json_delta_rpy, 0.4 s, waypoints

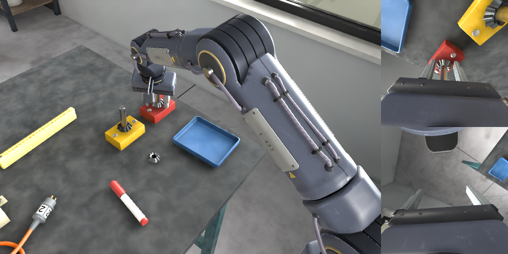R 377 14 1220, 0 0 -100, 0 100 0, 110. L 526 593 895, 25 -2 -97, 5 100 0, 46. Camera -162 474 1506, 70 1 -71, 8 -100 6

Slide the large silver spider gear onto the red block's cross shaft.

{"right": {"position": {"x": -0.1, "y": -0.1, "z": 0.1}, "rotation": {"roll": 0.1, "pitch": -0.1, "yaw": 0.0}}, "left": {"position": {"x": 0.1, "y": -0.7, "z": 1.0}, "grip": 0.51}}
